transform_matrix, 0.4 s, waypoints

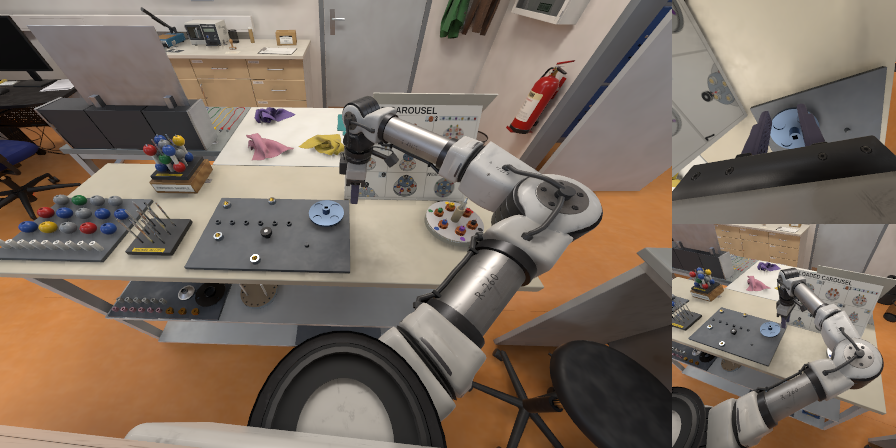R 745 -8 111, 0 0 -100, -100 3 0, 37. Base. Camera 248 6 544, 66 5 -75, 8 -100 0
matrix: -0.035 -0.999 0.000 0.745 -0.999 0.035 -0.001 -0.008 0.001 0.000 -1.000 0.111; gripper: 0.037
base: 0.000 0.000 0.000

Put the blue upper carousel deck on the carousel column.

matrix: -0.034 -0.999 0.000 0.744 -0.999 0.034 0.000 0.077 0.000 0.000 -1.000 0.082
